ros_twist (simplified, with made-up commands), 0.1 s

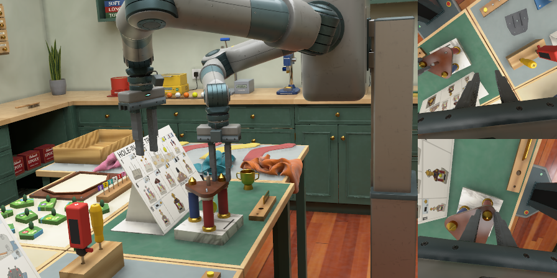R 389 73 166, 0 -1 -100, -100 -8 0, 33. L 521 302 311, 0 0 -100, 38 92 0, 39. Base. Camera -126 1547 642, 34 -91 -22, -94 -34 -6

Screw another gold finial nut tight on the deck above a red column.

right_twist: {linear: {x: 0.000, y: 0.001, z: 0.000}, angular: {x: -0.04, y: 0.03, z: 0.04}}
right_gripper: {position: 0.033}
left_twist: {linear: {x: 0.000, y: 0.000, z: 0.000}, angular: {x: 0.00, y: 0.00, z: 0.00}}
left_gripper: {position: 0.039}
cmd_vel: {linear: {x: 0.000, y: 0.000}, angular: {z: 0.00}}
